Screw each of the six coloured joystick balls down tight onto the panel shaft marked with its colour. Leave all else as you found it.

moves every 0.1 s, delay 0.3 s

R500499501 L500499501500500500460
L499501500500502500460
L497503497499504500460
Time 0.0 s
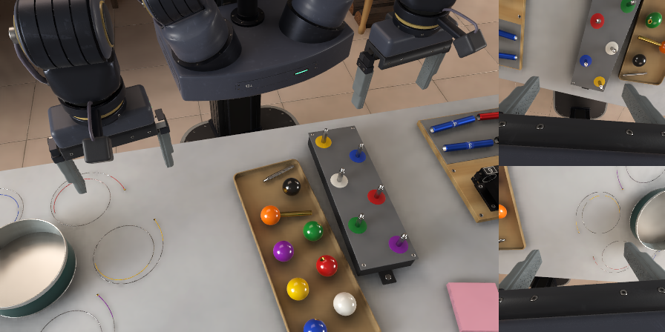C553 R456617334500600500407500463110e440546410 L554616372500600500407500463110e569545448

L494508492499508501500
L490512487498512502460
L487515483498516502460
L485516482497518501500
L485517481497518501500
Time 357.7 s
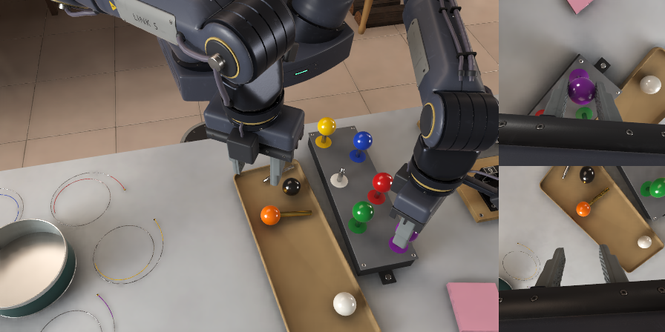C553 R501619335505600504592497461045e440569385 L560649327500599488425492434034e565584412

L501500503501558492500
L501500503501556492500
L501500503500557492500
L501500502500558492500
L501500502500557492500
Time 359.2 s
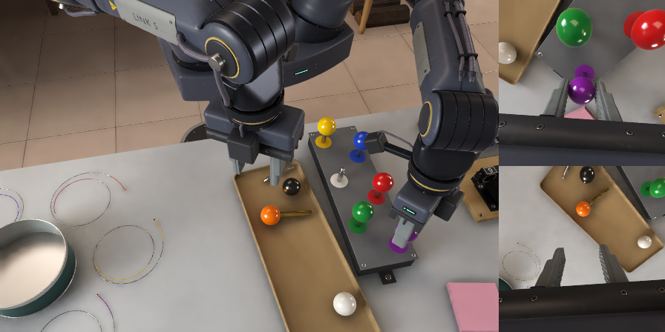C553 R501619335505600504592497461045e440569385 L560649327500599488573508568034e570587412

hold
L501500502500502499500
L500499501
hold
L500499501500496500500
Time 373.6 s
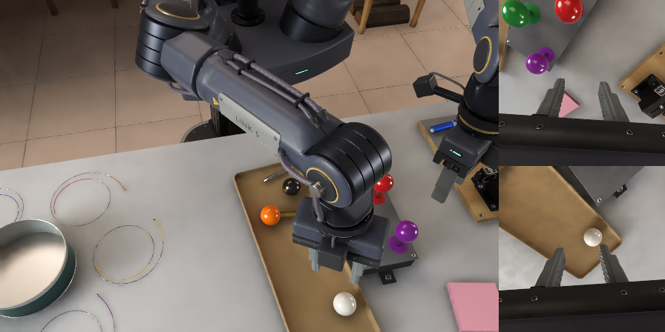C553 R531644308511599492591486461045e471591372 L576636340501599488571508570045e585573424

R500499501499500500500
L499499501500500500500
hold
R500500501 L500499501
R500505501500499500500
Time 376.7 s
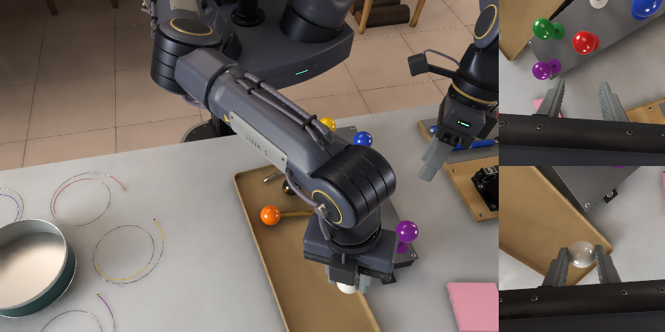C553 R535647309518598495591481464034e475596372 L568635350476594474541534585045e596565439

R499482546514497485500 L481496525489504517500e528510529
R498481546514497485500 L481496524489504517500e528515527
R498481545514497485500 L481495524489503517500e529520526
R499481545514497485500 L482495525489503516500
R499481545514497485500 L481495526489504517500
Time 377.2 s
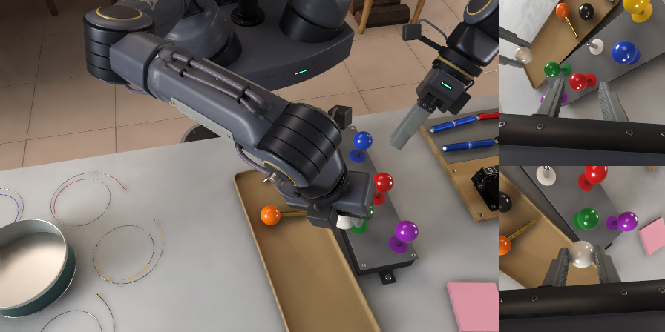C553 R534637330541590516587467463034e453591372 L558633362448576461532560573045e610565456

R498481544514497485500e470516503 L482494525489504516500
R498481543514497485500e472519503 L482494525488503516500
R498480543514497485500e474520504 L482494526488503517500
R498483537512497488500 L481495522489503516500
R498488526508498491500 L480496516491503513500
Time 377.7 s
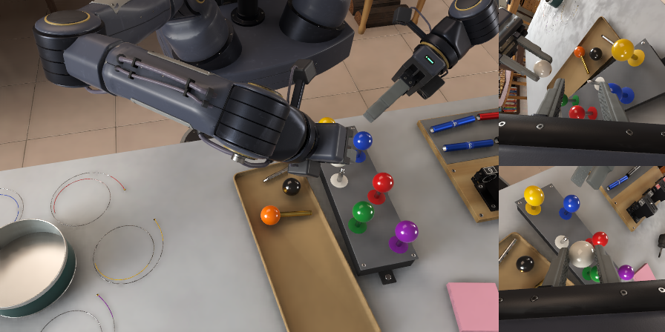C553 R534628351559572536580456459034e435594374 L550631374429552453517578560045e625578469

R499493515505498495500 L479498508493502509500
R499497506502499498500 L482501501496501506500
R500498502 L487502498
hold
hold
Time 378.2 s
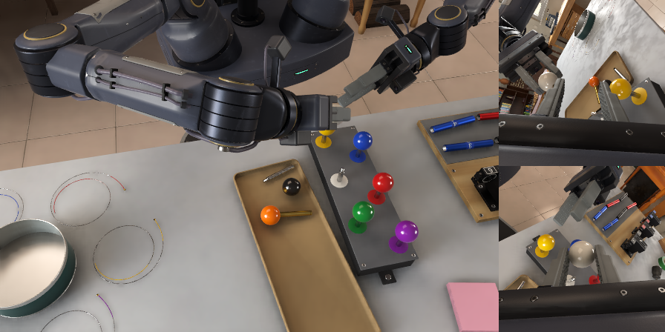C553 R533621367569553550573449454034e425601376 L539629383417522449498590543045e634603475

hold
hold
hold
L499500500
hold
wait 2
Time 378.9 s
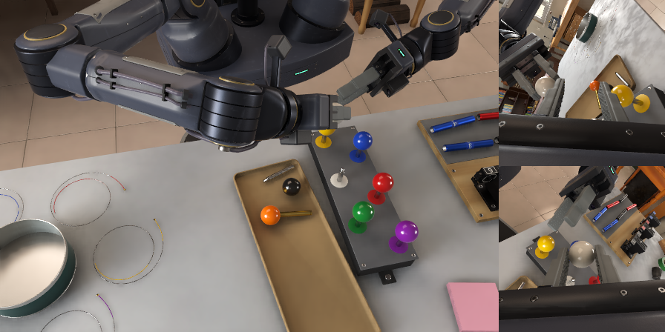C553 R533621367569553550572449454034e425601376 L537629382416521449497590543045e634606472

R500502500498500501500 L502499502502499499500
R502504500494500503500 L505498503505499498500
R504507499490499506500 L509497505509498497500
R505509498486498509500 L513497506513497496500
R505510496484497511500 L517497508516496495500
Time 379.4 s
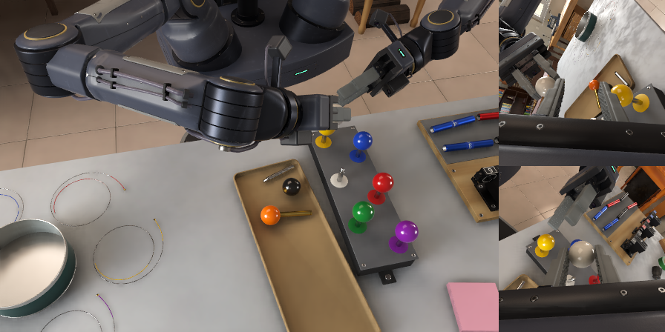C553 R533622366568554549573449455034e425601376 L537629382417523449497589545045e634605472

R505510496484497511500 L518497508517496494500
R505511496484497512500 L518497508518495494500
R504511496484497512500 L517496508517494494500
R504510496483497513500 L518496509517493493500
R504510495484496513500 L518496509517493493500
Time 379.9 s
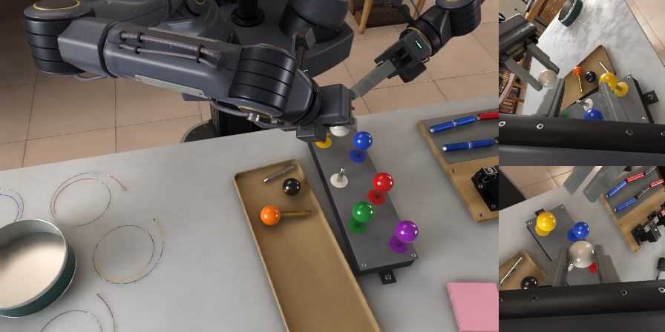C553 R536626365557574537582452469034e432591376 L544628385422540452500577564045e629583478

R504509495485496513500 L518496509516493494500
R504509495485496513500e525488501 L518496509516493493500
R504509496485496513500 L518496509515492493500
R504511497487496512500 L518496508515491493500
R503515497490496510500 L520496509515490492500
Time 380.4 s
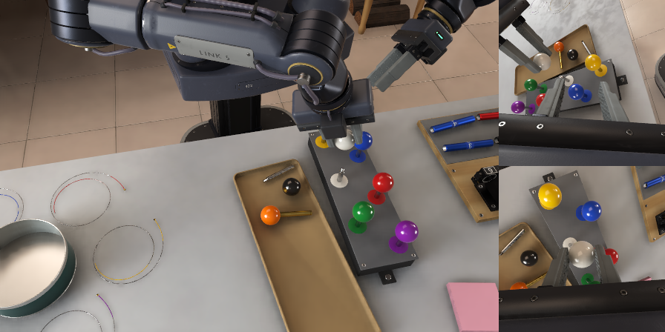C553 R538633362533593514594468488034e443580377 L555626390434564460498551586045e616562483

R502518498493497507500 L519495510514490492500
R500517499496499504500 L518494509513490492500
R500513501 L517495508512491492500
R499507501 L513497506509493494500
L508498505506495496500
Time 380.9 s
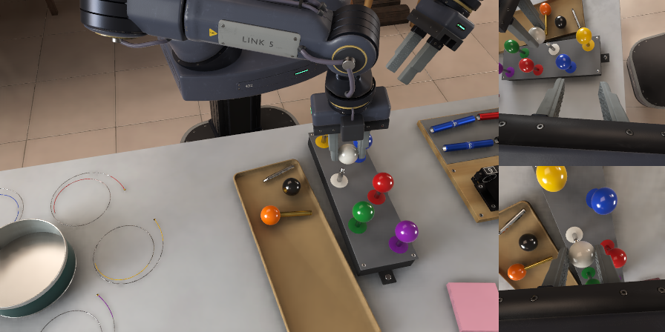C553 R540641360516599498599484499034e454577378 L565624394450581469488528595045e604550485

hold
R500499501
hold
hold
hold
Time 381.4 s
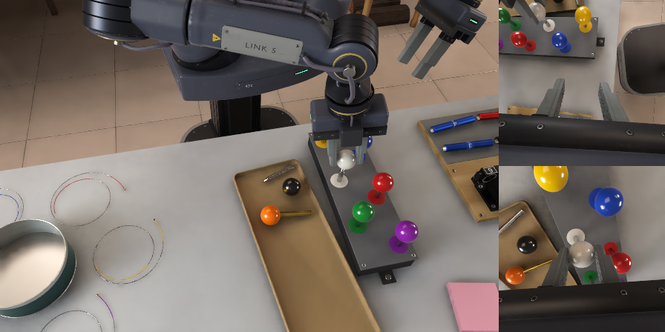C553 R540643360515599497599485498034e455578377 L570623396460588475480518596045e599547485

hold
hold
R498499500
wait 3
R500501501
R499503501
R499505501
R499505501
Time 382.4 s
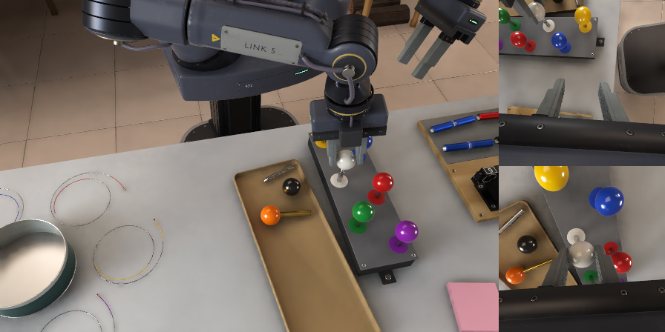C553 R540643360515599497599485498034e455578377 L570623396460588475481518596045e599547485

R500504501
R500503500500501499500
R500502501500508499500
R500502501500516500500 L499500501
R500502501500520500500
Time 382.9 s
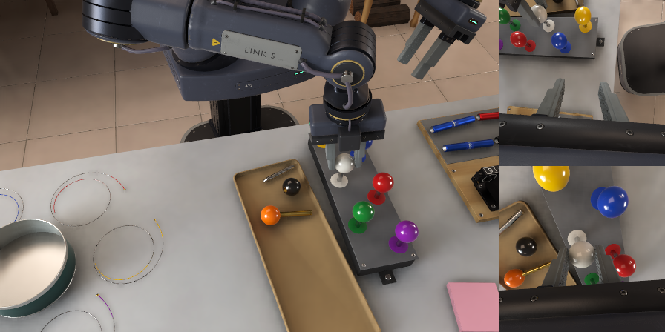C553 R540646360515599497599485498034e455578377 L570623396460588475481518596045e599547485

R500502501500520500500e502496502
R500502501500521500500
R500502501500521500500
R500502501500521500500
R500502501500521500500
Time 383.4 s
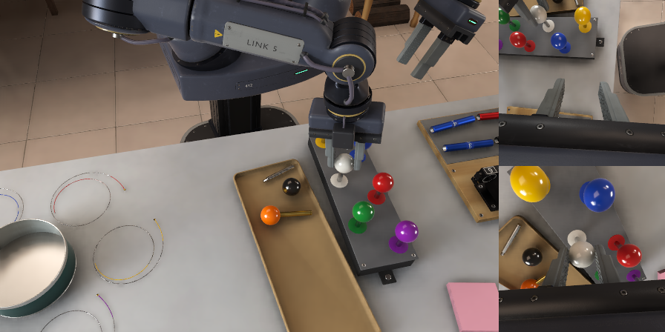C553 R540646360514599493594485471034e456576378 L570623396460588475481518596045e599547485

R499502501500521500500
R499502501500519500500
R500502501500512500500
hold
hold
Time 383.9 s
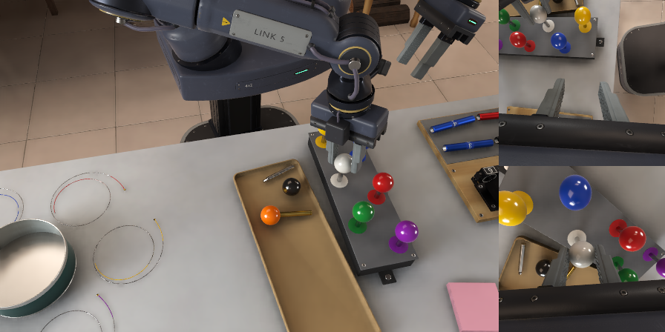C553 R540646360511599489579485441034e458572380 L570623396460588475481518596045e599547485

R500499501
R500496501e498502498
hold
hold
hold
hold
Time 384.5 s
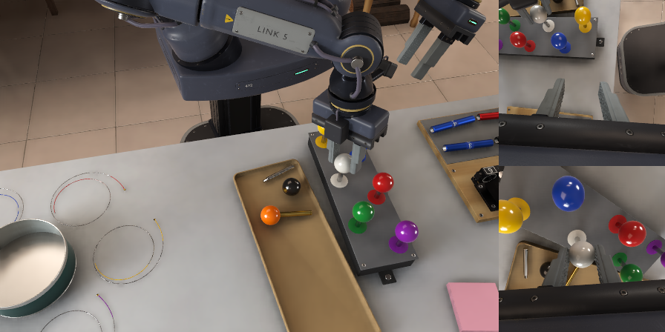C553 R540646360509599488573485433034e459571381 L570623396460588475481518596045e599547485

R500497501
R500499501500500499511
hold
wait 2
R498501501501500501500
R498503501503500503500
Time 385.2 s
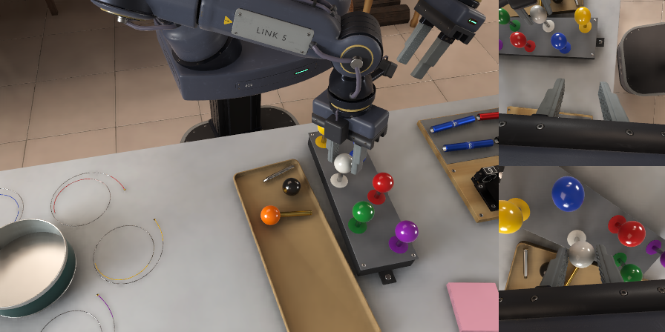C553 R540646360510599488573484433044e459571381 L570623396460588475481518596045e599547485

R499505501506500505500
R500504501508501507500
R499502501508497507500
R499500501505479504500
R499500501502460502500
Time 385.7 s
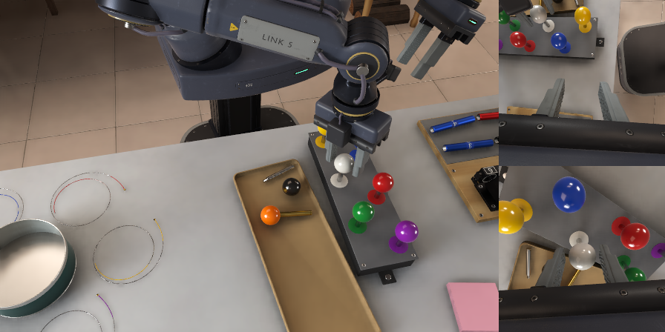C553 R540647360505600494573492433045e461573380 L570623396460588475481518596045e599547485

R499500500500449501500e499514493
R500499500500447500500
R499499500500447500500
R499499501500447499500
R499500501500448500500e498512495
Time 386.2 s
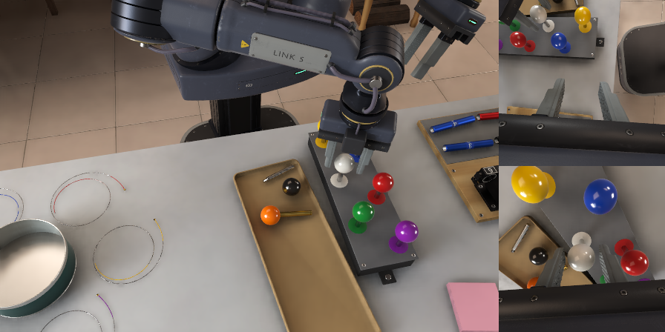C553 R540647360500600500596500473045e465578377 L570623396460588475481518596045e599547485

R499500501500451500460
R499500500500467500460
R499499501500484500460
R500499501
hold
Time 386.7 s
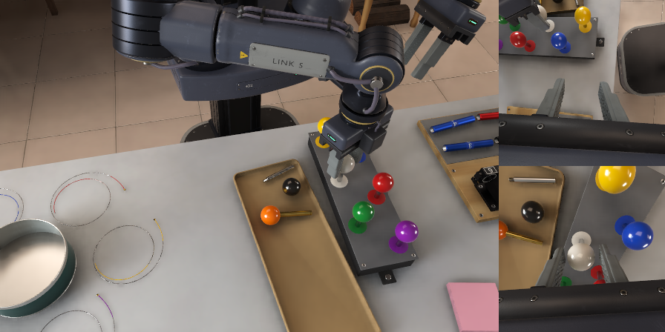C553 R540647360500600500579500561045e463584374 L570623396460588475481518596045e599547485

R500499501500500499490
R500499501500500499490
R500499501500500500490
hold
hold
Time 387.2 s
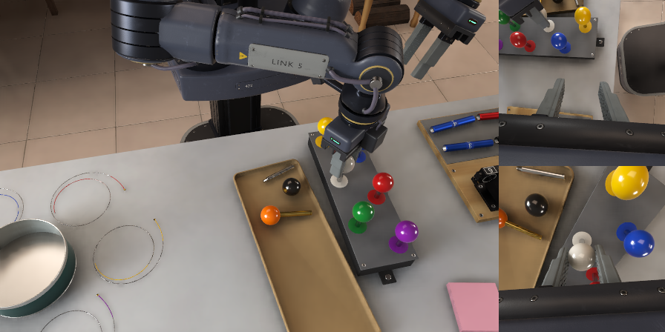C553 R540647360500600500569500572033e463584374 L570623396460588475481518596045e599547485

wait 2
R500499501500522499500
R500499501500544499500e501494502
R500499501500554500500
R500499501500555500500
R500499501500554500500e502491505
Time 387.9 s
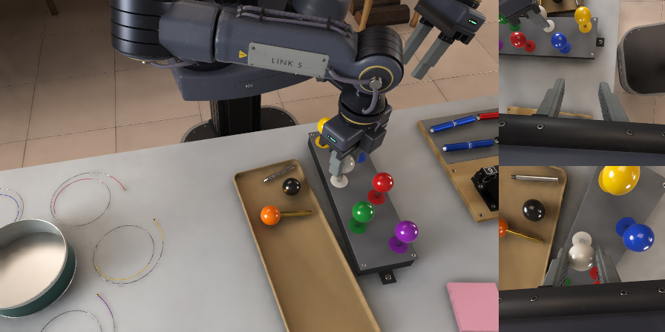C553 R540647360500600500582500557033e463584375 L570623396460588475481518596045e599547485

R500499501500553500500
R500499501500554500500
R500499501499555500500e503491505
R500499501499554500500
R500499501500554500500
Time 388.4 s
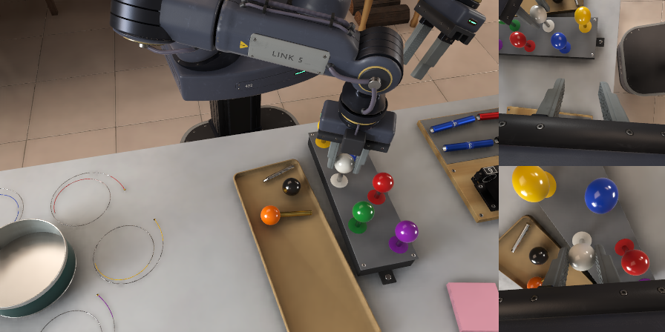C553 R540647360500600500593500464033e464579377 L570623396460588475481518596045e599547485

R500499501500555500500
R500499501500554500500e504491506
R500499501500554500500
R500499501500555500500
R499499501499555500500
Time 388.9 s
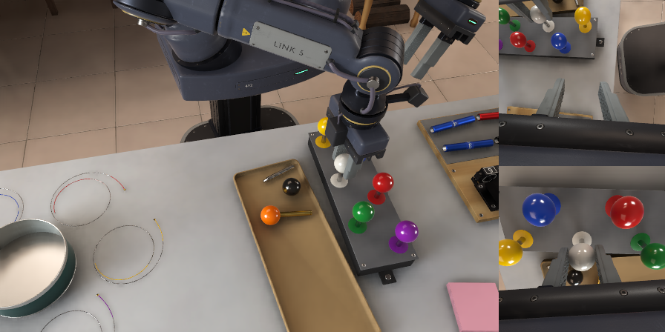C553 R540648360500600500531500405033e466573380 L570623396460588475481518596045e599547485

R499499501499554500500e505492507
R499499501500554500500
R500499501500554500500
R500499501500553500500
R500499501500555500500
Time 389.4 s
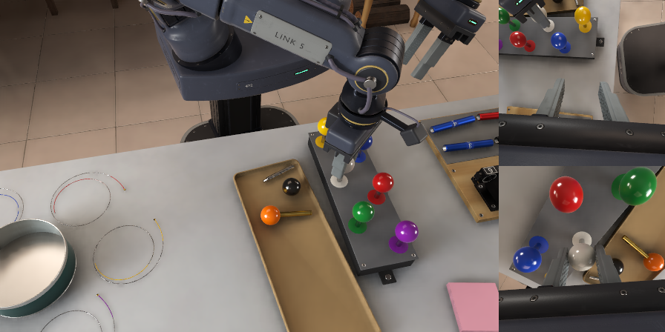C553 R540648360500600500431500428033e469567384 L570623396460588475481518596045e599547485

R500499501500554500500e507492507
R500499501500554500500
R500499501500555500500
R500499501500555500500
R500499501500554500500e508494508
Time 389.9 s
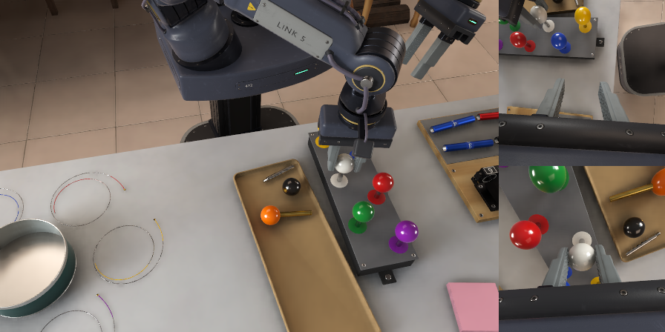C553 R540648360500600500400500506033e472562389 L570623396460588475481518596045e599547485

R500499501500555500500
R500499501500554500500
R500499501500554500500
R500499501500555500500e510496509
R500499501500551500511
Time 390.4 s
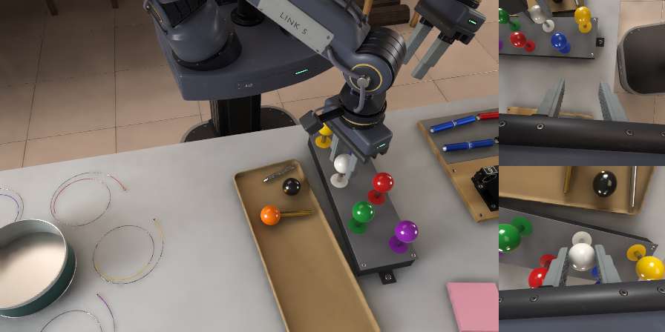C553 R540648360500600500458500591033e476558394 L570623396460588475481518596045e599547485

R500499501500533500500
R500499501500512500500
hold
hold
L499499501
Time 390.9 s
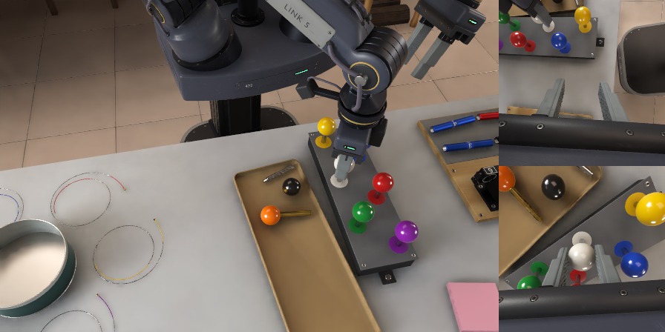C553 R540648360500600500534500594033e480555399 L570623396460588475481518596045e599547485

R498499500500496500500
R499499500500477500500
R499500501500456500500
R499500501500444500500
R499499501500443500500
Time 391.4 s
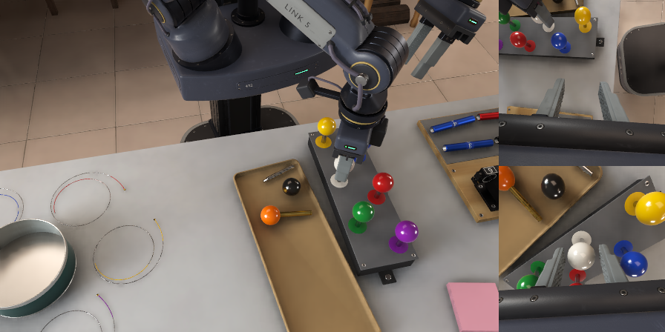C553 R540648360500600500530500595044e480555399 L570623396460588475481518596045e599547485

R499499500500443500500
R499500500500443500500
R499500501500442500500
R500500501500442500500e491510487
R499499501500443500500
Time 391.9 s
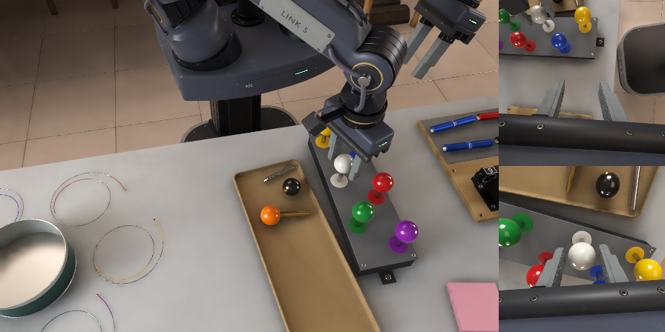C553 R540648360500600500437500577044e476558394 L570623396460588475481518596045e599547485

R499499500500444500500
R499499501500442500500
R499500501500442500500e493512489
R499500501500443500500
R499500501500442500500
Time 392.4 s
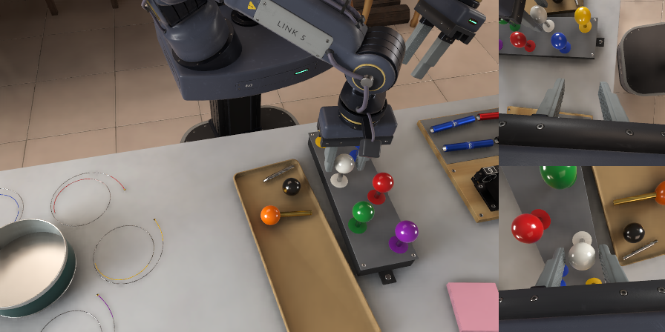C553 R540648360500600500401500484044e472562389 L570623396460588475481518596045e599547485

R500499501500442500500e495512490
R500499501500443500500
R499499500500443500500
R499500500500442500500e496513491
R499500501500442500500
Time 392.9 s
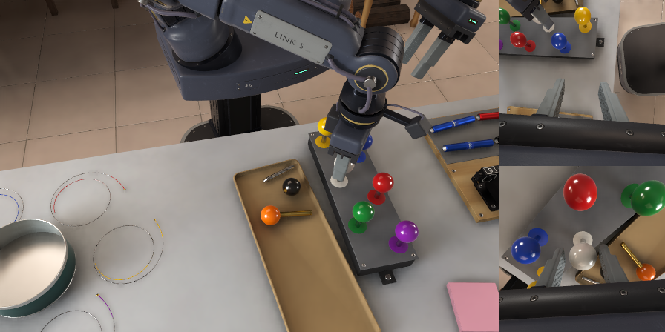C553 R540648360500600500454500411044e468568384 L570623396460588475481518596045e599547485

R499499501499443500500
R500499501499443500500e497513492
R500500501500443500500
R499500500500442500500
R499499501500442500500
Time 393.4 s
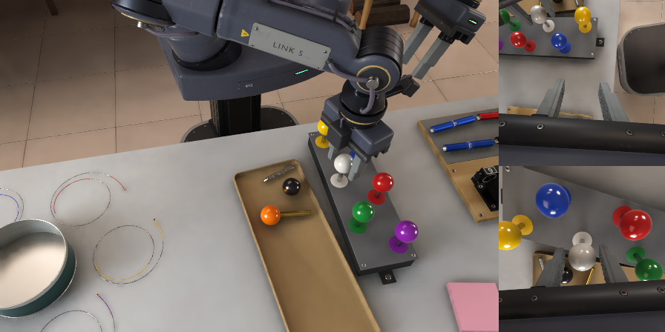C553 R540647360500600500561500421044e466573380 L570623396460588475481518596045e599547485

R499499501500443500500e498514493
R500500501500442500500
R499500500500443500500
R499499501500445500460
R500499501500464500460e499509496
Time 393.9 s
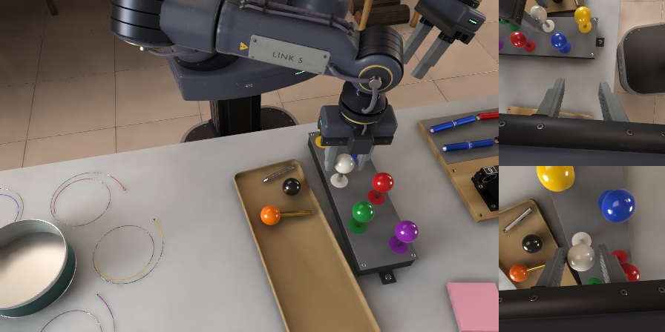C553 R540648360500600500599500512044e464580376 L570623396460588475481518596045e599547485

R500499501500484500460
hold
R500500501500499500464
hold
R500500501
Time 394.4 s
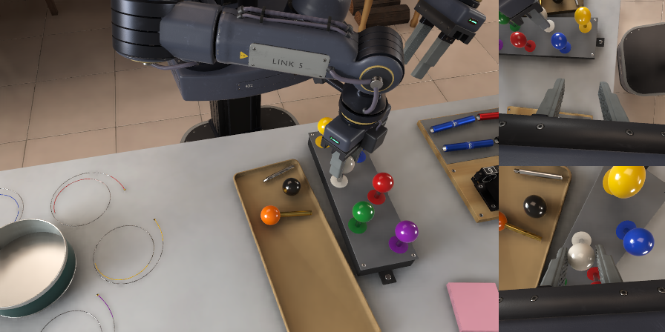C553 R540648360499600500572500570034e463584374 L570623396460588475481518596045e599547485

hold
R500500501500501499500
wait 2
R500500501500523500500
R500500501500546500500
R500500501500557499500e502491504
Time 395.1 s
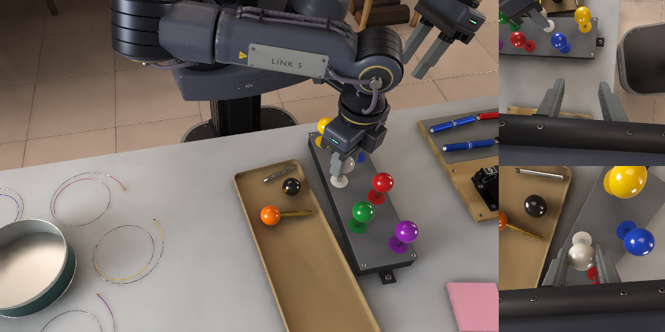C553 R540648360500600500572500570033e463584374 L570623396460588475481518596045e599547485

R500500501500558500500
R500500501500558500500
R500500501500557499500e502490505
R500500501500558500500
R500500501500559500500
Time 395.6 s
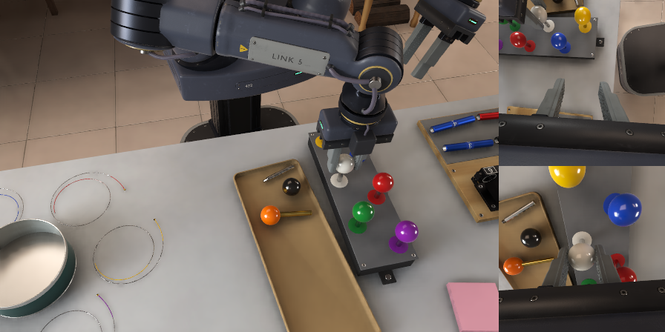C553 R540648360499600500600501504033e464580376 L570623396460588475481518596045e599547485

R500500501499557500500e503490506
R500500501499558500500
R500500501500558500500
R500500501500557499500
R500500501499558500500e504491507
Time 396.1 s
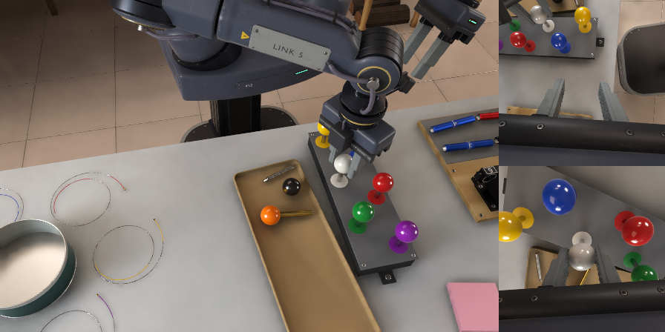C553 R540648360500600500555500416033e466574380 L570623396460588475481518596045e599547485

R500500501499558500500
R500500501500558500500
R500499501500558500500
R500499501499558500500
R500500501499558500500e507491508
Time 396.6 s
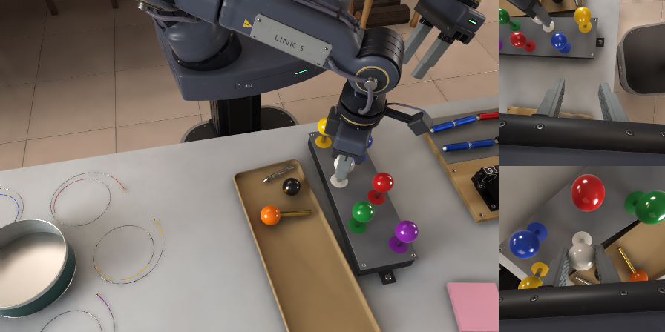C553 R540648360500600500456500410033e468568383 L570623396460588475481518596045e599547485

R500500501500557500500
R500499501500558500500
R500499501500557500500
R500499501500558500500e509493509
R500499501500559500500
